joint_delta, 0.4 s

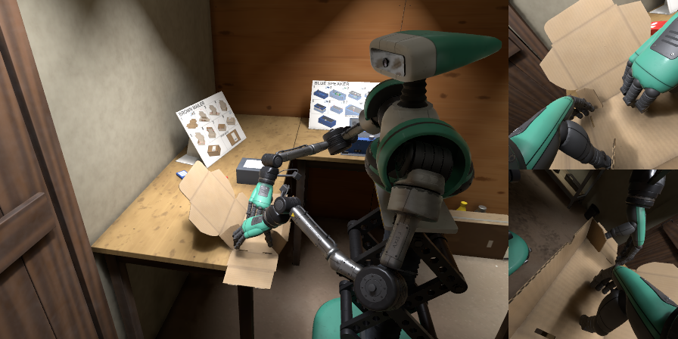R joints 41 33 -55 98 64 -63 -46, 453 -36 821, 17 -6 -98, 3 100 -6, 55, tips 15 12 124, 21 81 126, 4 82 126, -12 82 122, -27 85 109. L joints 16 36 -37 118 14 -70 53, 449 108 836, 2 -17 -99, -100 -2 -1, 86, tips 16 3 125, 22 -98 125, 4 -97 125, -13 -99 122, -28 -99 105. Torso joints 292. Base. Camera 262 979 1572, 18 -87 -46, -98 -20 -1

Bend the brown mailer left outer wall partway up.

R501495493493489499504505t500500500i501509500m500500500r500500500 L456588564520574553476492t500497500i499503500m500501500r500500500l501500500 B500500500
